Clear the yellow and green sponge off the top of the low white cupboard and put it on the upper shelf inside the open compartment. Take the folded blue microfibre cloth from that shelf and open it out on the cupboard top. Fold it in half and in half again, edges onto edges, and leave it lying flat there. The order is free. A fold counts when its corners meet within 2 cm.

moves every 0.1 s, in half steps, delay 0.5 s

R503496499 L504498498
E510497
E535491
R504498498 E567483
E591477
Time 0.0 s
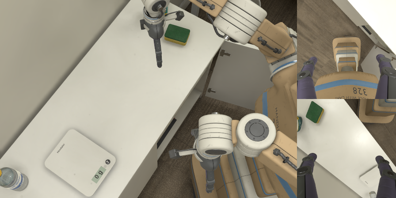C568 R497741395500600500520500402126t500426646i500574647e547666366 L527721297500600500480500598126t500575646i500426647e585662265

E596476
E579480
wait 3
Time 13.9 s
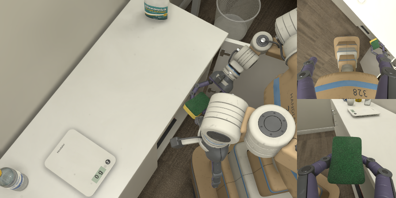C568 R537801365433550445436500577049t500467647i500533647e633758385 L527696297500600500480500598126t500575646i500426647e586637264

hold
R502500499 L503500498
R502504499e503504508 L503506498e500508500
R502512499e504512514 L503514498e500516500
R503522498e504520514 L503522498e498526501
R503528498e505528511 L503528498e498534501
R502536499e503536512 L502538499e497540499
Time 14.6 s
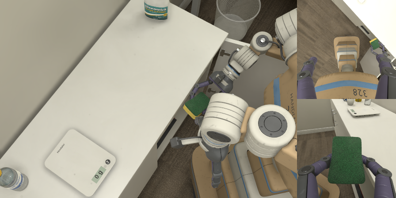C568 R537801365433550445436500577050t500467647i500533647e633758385 L527696297500600500480500598126t500575646i500426647e586637264

R502544499e502538511 L502546499e497544499
R502552499e501538509 L502550496e496542498
R504548500e500538507 L503548498e498540497
R503540498e500538507 L503540498e499542498
R502540499e500540507 L503542498e497544499
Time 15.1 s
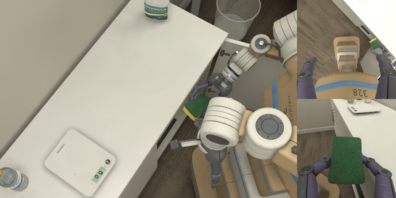C568 R537807365433550445436500577050t500467647i500533647e635764388 L527702297500600500480500598126t500575646i500426647e586644263

R502542499e500540507 L503542498e497544499
R502542499e500540507 L502544499e497544499
R502542499e499540506 L502542499e496542498
R502540499e499540506 L503540498e496542498
R502540499e499538506 L503538498e496542498
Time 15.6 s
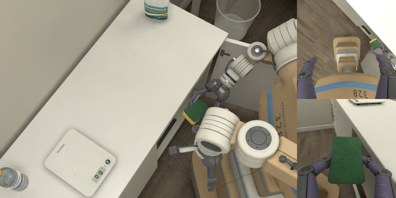C568 R537820365433550445436500577050t500467647i500533647e635774390 L527715297500600500480500598126t500575646i500426647e586655263

R502540499e500538507 L503540498e496542498
R502538499e499538506 L502538499e496542498
R502538499e499538506 L503540498e496542498
R502538499e500538504 L503540498e496542498
R502538499e500538504 L503538498e496542498
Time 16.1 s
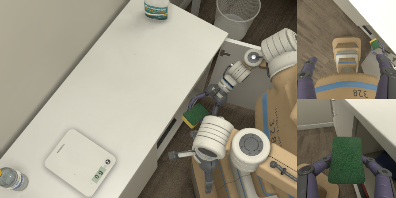C568 R537832365433550445436500577050t500467647i500533647e635784392 L527727297500600500480500598126t500575646i500426647e585666262

R502538499e499538506 L502538499e496542498
R504542500e499538506 L502544499e496544498
R503544501502500499500e499540506 L503544498e495544496
R502542499e498540504 L503542498e495544496
R502540499e498538504 L502542499e493544497
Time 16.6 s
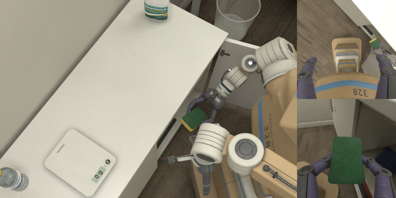C568 R537843365433550445436500577050t500467647i500533647e635794393 L527738297500600500480500598126t500575646i500426647e585677262

R502540499e499536506 L501542497501500497500e492544498
R502542499e497538507 L498548497e488546496
R502538499e499536506 L495550496501500497500e485546498
R502538499e498536504 L496550498501500497500e483548499
R502538499e499536506 L494550499501500494500e482548497
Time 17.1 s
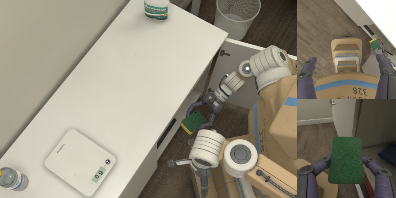C568 R538855365434551445436500577050t500467647i500533647e635804394 L527750297500600500480500598126t500575646i500426647e584688261

R500538500e497536507 L493550497e482548497
R500536500e497534507 L494550494501500497500e483548496
R500532500e498532508 L498544497502500496500e483546496
R502526499e501530509 L499536498e486546497
R501518497499500503500e501520509 L499524498501500497500e490534499
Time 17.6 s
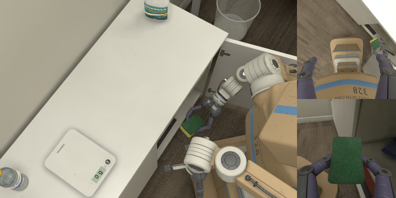C568 R538866365434551445436500577050t500467647i500533647e635814395 L526764297503600501480500598126t500575646i500426647e580701260

L499514498e494518502
hold
hold
hold
hold
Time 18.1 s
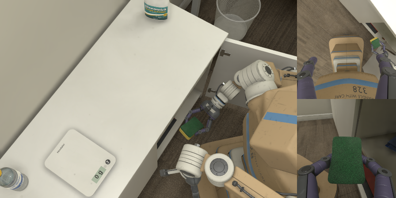C568 R537875365434551445436500577050t500467647i500533647e635821397 L524776296507600502480500598126t500575646i500426647e577712259

hold
R497500518501508497500
R494500539502516496500
R491500560503526493500
R487502577505532492500
R487502584505536490500
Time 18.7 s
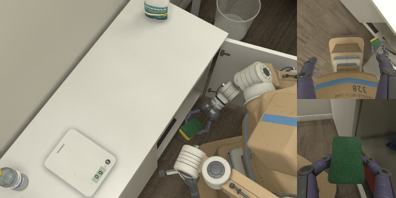C568 R537876365433550445436500577050t500467647i500533647e635821398 L524777296507600501480500598126t500575646i500426647e577712259

R485502585505538490500
R484504586504538491500
R485506585504538491500
R486510587504538491500
R486514587504538491500
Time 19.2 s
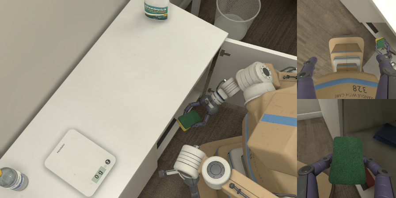C568 R535877379426555460453501588050t500467647i500533647e637820396 L524777296507600501480500598126t500575646i500426647e577712259

R485518585502538492500
R487522584502538492500
R485526585501538490500
R488528581501534490500
R488534560502526492500
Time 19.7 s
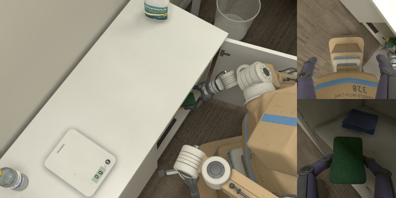C568 R530879403423563488485501599050t500467647i500533647e635822396 L524777296507600501480500598126t500575646i500426647e577712259

R489538535502516496500
R494538516502508499500
R496534505
R497518499
hold
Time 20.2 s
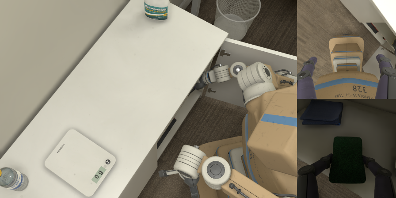C568 R526887426428569512518501598050t500467647i500533647e627829397 L524777296507600501480500598126t500575646i500426647e577712259

hold
R502498499
Rt500502499i500495499
Rt500498500i500500499
Rt500491500i500508500
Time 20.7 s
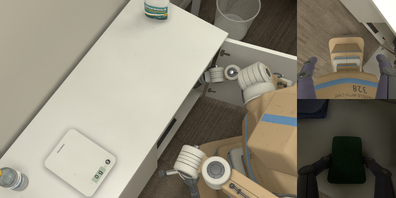C568 R525895430430570516523500597050t500467647i500533647e624832395 L524777296507600502480500598126t500575646i500426647e577712259

Rt500487500i500514500
Rt500488499i500513499
Ri500508499 L503498498
Rt500497500
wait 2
Rt500501500
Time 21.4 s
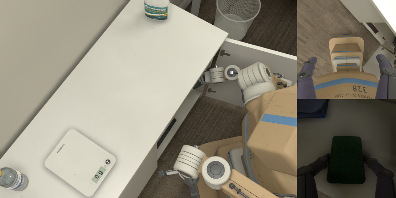C568 R525896430430570516523500597071t500456646i500543647e624833395 L524777296507600501480500598126t500575646i500426647e577712259

R500490500
R500468500
R500444500
R485426495
R466424491499498503500
R437444486502496506500
R413472479503496508500
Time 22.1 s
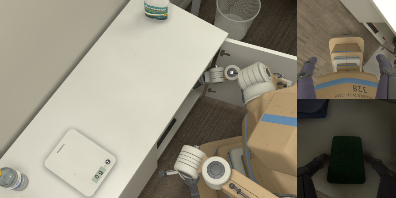C568 R525895430430570516523500597080t500452646i500548646e624832395 L524777296507600501480500598126t500575646i500426647e577712259

R400488476501496509500
R397492475501496509500
R398492474501496509500
R397492475503496508500
R402492477503496508500
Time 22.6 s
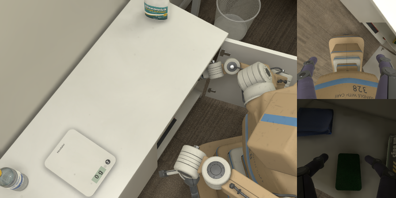C568 R515879428428568516521500598080t500452646i500548646e618834401 L524777296507600501480500598126t500575646i500426647e577712259

R408492478503496508500
R430494483502496506500
R456494487500498504500
R481494493
R495496496
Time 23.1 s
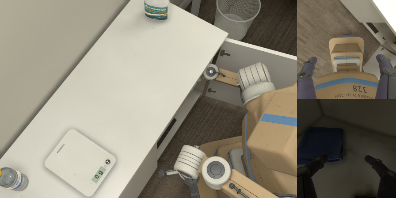C568 R487878421423562514518500598080t500452646i500548646e596842400 L524777296507600501480500598126t500575646i500426647e577712259

hold
hold
R498506501495500503500t500505500i500494500
R494514502489500505500t500511500i500488500
R490520504486500504500i500487500
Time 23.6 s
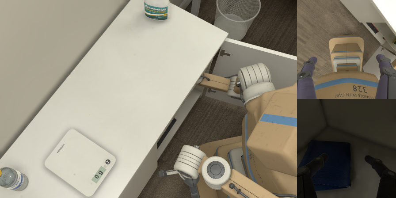C568 R474877418420559513516500599080t500452646i500548646e587844399 L524777296507600501480500598126t500575646i500426647e577712259

R490520504486502504500t500509500i500488500
R490520504487502506500t500503500i500495500
R492522503487500506500t500515497i500479495
R491522501486500504500t500505500i500496500
R491520501486502504500t500505500i500494500
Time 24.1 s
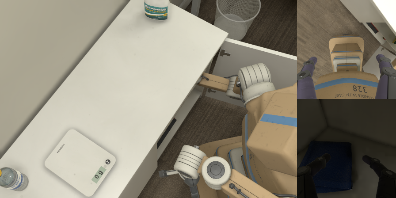C568 R472880419419558509516506599062t500461646i500539646e585844399 L524777296507600501480500598126t500575646i500426647e577712259

R494520502489502505500t500497501i500506502
R495522503490500504500
R497522502
R500524500498500501500
R501522497
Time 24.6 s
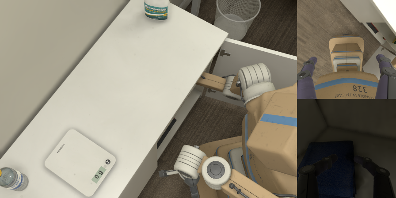C568 R469887419417555503516519597038t500471646i500526645e582844399 L524777296507600501480500598126t500575646i500426647e577712259

R502520499
R500512500
hold
Ri500502501
hold
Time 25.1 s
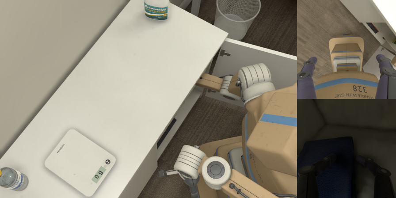C568 R468894420416554501516524596043t500470646i500529646e579844399 L524777296507600501480500598126t500575646i500426647e577712259

Rt500505500i500497501
hold
Ri500496501
Rt500505500i500496500
Rt500505500i500495500
R503500498t500505500i500495500
Rt500505500i500495500
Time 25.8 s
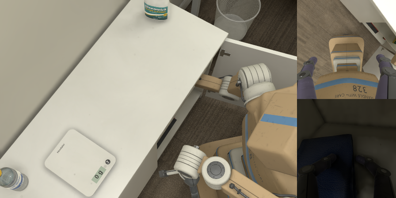C568 R468895420416554501516524596040t500471646i500527646e578844399 L524777296507600501480500598126t500575646i500426647e577712259

Rt500505500i500495500
Rt500506500i500495500
Rt500506499i500495500
Rt500507499i500495500
Rt500507499i500495500
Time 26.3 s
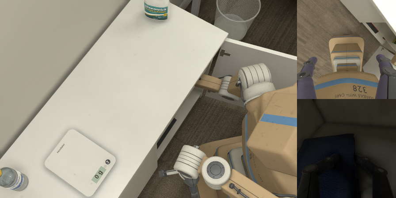C568 R468896420416554501516524596028t500476646i500521646e578844399 L524777296507600501480500598126t500575646i500426647e577712259

Ri500494500
Rt500501500i500494500
Ri500493499
Rt500500499i500492499
Ri500492499
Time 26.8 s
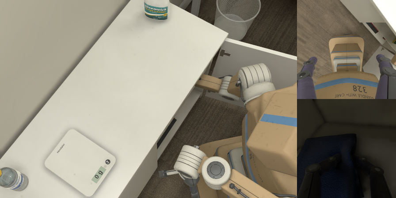C568 R468896420416554501516524596017t500482646i500516647e578844399 L524777296507600501480500598126t500575646i500426647e577712259

Ri500492499
Ri500492499
Ri500491498
Rt500509497i500486493
Rt500523490i500469480
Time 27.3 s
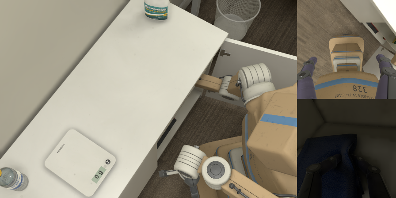C568 R468896420416554501516524596012t500481647i500510648e578844399 L524777296507600501480500598126t500575646i500426647e577712259

Rt500534482i500457465
Rt500535480i500455461
hold
hold
R504482495504500500500
R504466491507498500500
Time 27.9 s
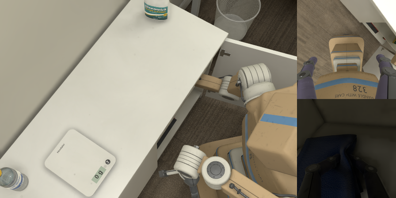C568 R468896420416554501516524596005t500484646i500505647e578844399 L524777296507600501480500598126t500575646i500426647e577712259

R503452486513498501500e519502500
R501448487514498503500
R502452489513498501500
R502462492510498501500
R503476493
hold
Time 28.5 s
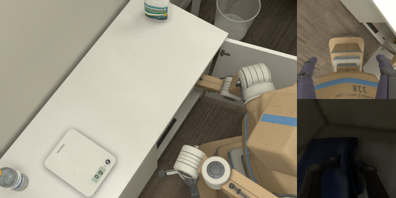C568 R468890418416554503515519597004t500484645i500505647e581844398 L524777296507600501480500598126t500575646i500426647e577712259

hold
hold
hold
hold
R503472493504498507500
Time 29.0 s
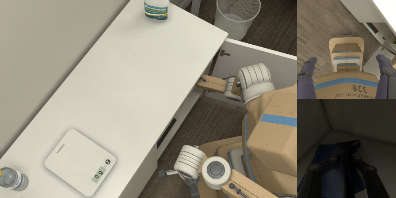C568 R469883416415553506514512598004t500484645i500505647e584844398 L524777296507600501480500598126t500575646i500426647e577712259

R508446486510496515500
R510428479515492519500i500456462
R515420471516490521500
R524424456513486520500
R537434439510482520500
R547456425507480515500
R552472415504478510500
